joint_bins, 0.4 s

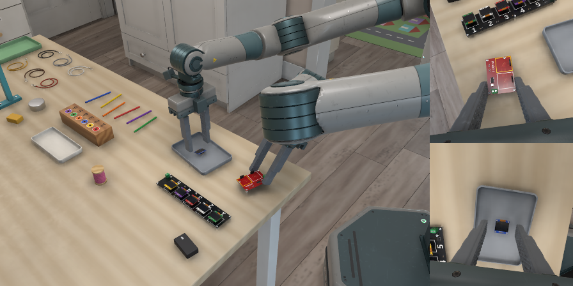R joints 71 -5 -61 50 -122 99 90, 721 60 800, -4 4 -100, -68 -73 0, 51. L joints 92 24 -117 127 -124 95 146, 533 167 794, 41 33 -85, 62 -79 0, 49. Torso joints 637. Camera 502 1021 1581, 14 -77 -62, -99 -14 -4

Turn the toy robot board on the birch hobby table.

128 128 128 128 128 128 128 102 137 145 110 150 93 102 86 78 128
